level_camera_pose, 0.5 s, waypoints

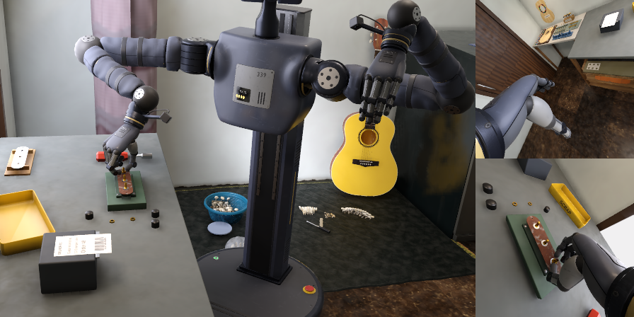R -281 703 1459, 1 100 0, -63 1 -77, 6, tips 18 32 106, 18 63 108, 6 44 74, -10 40 66, -21 39 59. L 325 394 1217, 0 100 0, 45 0 89, 96, tips 15 12 123, 21 -106 124, 4 -106 125, -13 -107 122, -28 -104 102. Camera 740, 2 40 92, 100 -6 0
R430676615501600500437501423006t500500500i500500500m500500500r500500500l500500500 L581598554500600500545500589096t500500500i500500500m500500500r500500500l500500500

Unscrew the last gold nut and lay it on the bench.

R430676615500600500402500521006
